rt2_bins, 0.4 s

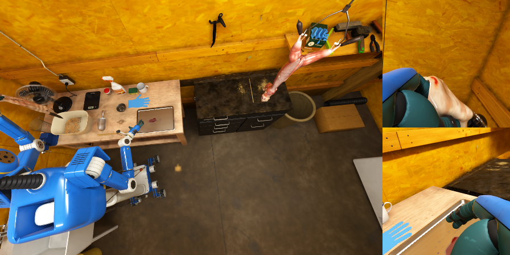R 435 -342 1047, 74 19 -65, 25 -97 0, 96, tips 15 -12 123, 21 106 124, 4 106 125. L 656 330 1486, 83 -8 -55, -10 -99 0, 0, tips 16 -40 124, 22 -50 126, 4 -46 124. Base. Camera -114 -796 2231, 31 -2 -95, -25 -97 -6

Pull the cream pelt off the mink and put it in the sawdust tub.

0 128 128 128 128 128 128 0 128 128 128 128 128 128 128 128 128 128 128 128 128 128 128 255 128 128 128 128 128 128 128 128 128 128 128 128
